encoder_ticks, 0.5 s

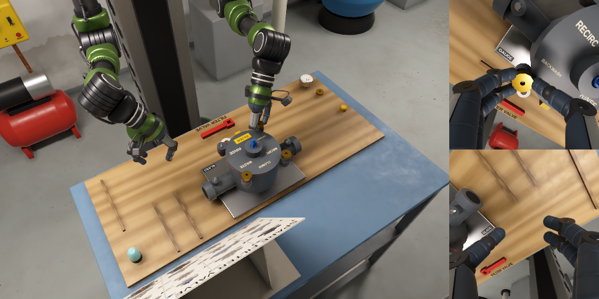R joints 13 2 110 37 -94 118, 493 -248 189, 0 0 -100, -53 -85 0, 50, tips 0 -34 146, 12 33 147, -12 33 146. L joints -14 5 100 26 -74 138, 521 64 153, 0 1 -100, 57 -82 -1, 17, tips 0 18 144, 12 -17 146, -12 -16 146. Torso joints 755. Base. Camera 1060 -338 903, -54 28 -79, 52 86 -5
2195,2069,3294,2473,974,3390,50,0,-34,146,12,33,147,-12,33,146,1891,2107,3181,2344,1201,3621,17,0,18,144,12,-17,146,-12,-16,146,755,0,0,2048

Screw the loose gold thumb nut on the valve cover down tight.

2194,2072,3290,2472,975,3390,50,0,-34,146,12,33,147,-12,33,146,1924,2180,3088,2501,963,3226,0,0,-4,133,12,1,139,-12,3,138,755,0,0,2048
